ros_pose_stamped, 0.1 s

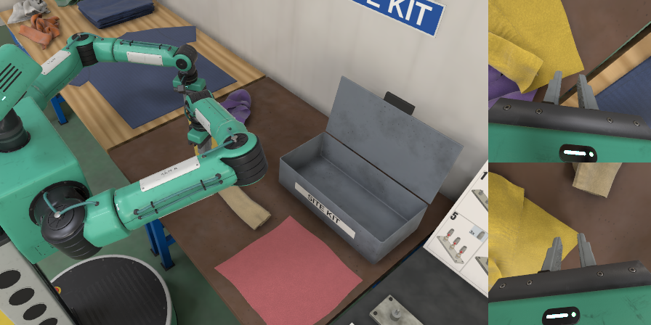R 548 -37 51, -1 1 -100, -92 -38 0, 25. L 651 195 56, 0 -2 -100, -54 84 -2, 25. Base. Camera 48 -903 1012, 42 56 -71, 78 -62 -2
right_pose: {position: {x: 0.5483, y: -0.0369, z: 0.0514}, orientation: {x: -0.832, y: 0.555, z: 0.007, w: 0.002}}
right_gripper: {position: 0.0250}
left_pose: {position: {x: 0.6513, y: 0.1951, z: 0.0562}, orientation: {x: 0.283, y: -0.959, z: 0.009, w: 0.002}}
left_gripper: {position: 0.0249}
base: {forward: 0.0000, left: 0.0000, turn_left: 0.000}

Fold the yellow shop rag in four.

right_pose: {position: {x: 0.5433, y: -0.0339, z: 0.0476}, orientation: {x: -0.837, y: 0.548, z: 0.005, w: -0.004}}
left_pose: {position: {x: 0.6490, y: 0.1970, z: 0.0511}, orientation: {x: 0.258, y: -0.966, z: 0.003, w: 0.000}}
base: {forward: 0.0000, left: -0.0002, turn_left: 0.000}
